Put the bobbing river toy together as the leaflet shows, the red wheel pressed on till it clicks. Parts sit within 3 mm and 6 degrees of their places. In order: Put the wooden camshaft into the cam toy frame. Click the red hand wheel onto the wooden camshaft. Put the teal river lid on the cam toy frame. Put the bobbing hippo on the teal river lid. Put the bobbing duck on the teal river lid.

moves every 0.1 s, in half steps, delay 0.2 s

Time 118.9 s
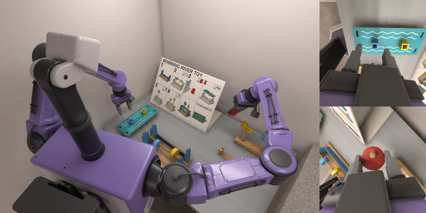C544 R575679420462587532592536513052e575636324 L441693443500600500580500560050e409579393

R417536396477578573500
R425544391473574576500
R432550385470570580500
R436554383470568582500
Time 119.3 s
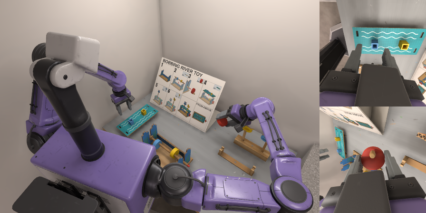C544 R561682406450574544570565471052e575639302 L441693443500600500580500560050e409579393

R436554383468564582500
R434556387466562584500
R429556395464558586500
R422558404462552588500 L500502500
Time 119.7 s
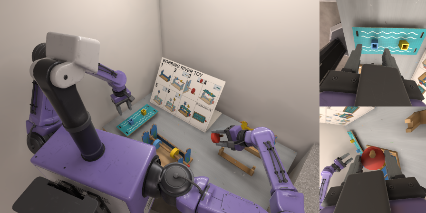C544 R551690388439558554523578442052e568642280 L441693443500600500580500560050e409579393

R416558416460546589500 L506512498500494500500
R411558426460540589500 L512522495500488500500
R410556434460536589500 L519534491500482500500
R416552440462532584500 L523542490500480500500
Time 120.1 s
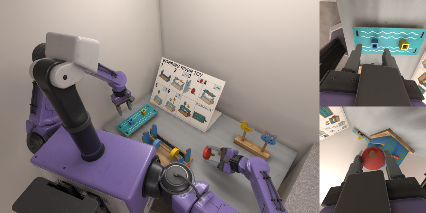C544 R539699374432539562470563428052e559642267 L441694443500600500580500561050e409579393

R429542449469526570500 L523544490500478498500
R447534460474520554500 L521540489500480498500
R466522476484512535500 L515528493
L508516497500492500500
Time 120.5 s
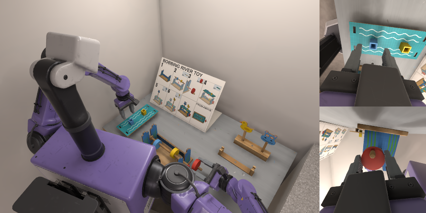C544 R527707365430522568437528427052e555642263 L444700441500600500573500569050e414582394

hold
hold
hold
R496500502500500502500
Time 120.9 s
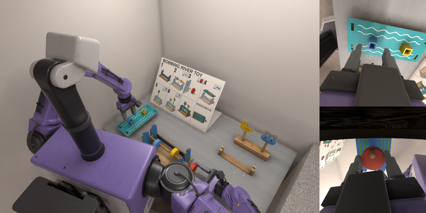C544 R524709362431517570432517429052e555642263 L446703441500600500569500572050e417583395

R494500504
R489500507498500504500
R487500511
R487498513
R485498513
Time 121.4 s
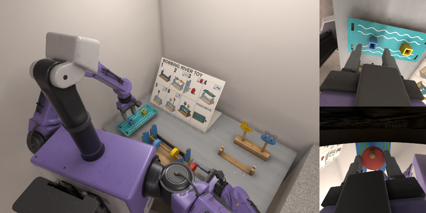C544 R523709363431517570432516429052e556642263 L446703441500600500569500572050e417583395

R485498513
R483500515
R483500515
R483500515
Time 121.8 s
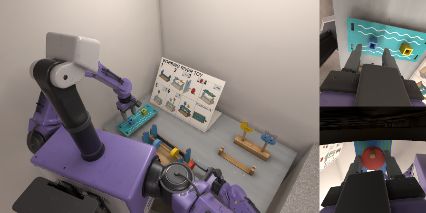C544 R521709365430517570432515428052e557643265 L446703440500600500569500572050e417583395

R483500515
R481500517500500500500
R481500517 L496502504
R481500517 L494502504
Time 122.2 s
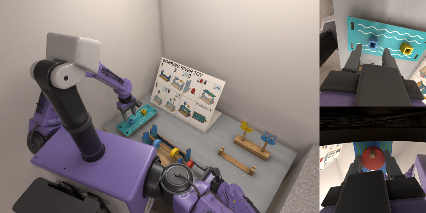C544 R520709366431517570431515429052e558643265 L446703440500600500569500572050e417583395

hold
hold
hold
hold
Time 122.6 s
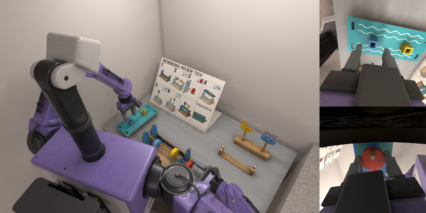C544 R519709366431517570431515429053e558644266 L446703440500600500569500572050e417583395

R489500507500500500500 L498502506
R496500502
R500500496502500498500
R505500492
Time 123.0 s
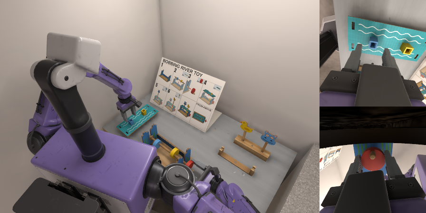C544 R519709366431516570431515429052e558644266 L446703440500600500569500572050e417583395

R505500490
hold
hold
hold
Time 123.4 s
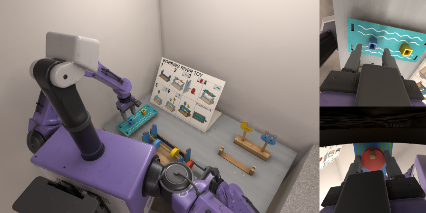C544 R520709366431516570431516429052e557643265 L445703441500600500569500572050e417583395

R502500496500500500500 L500516498
R500500498 L500534496
R500500500 L500554496
L500562498
L498558498
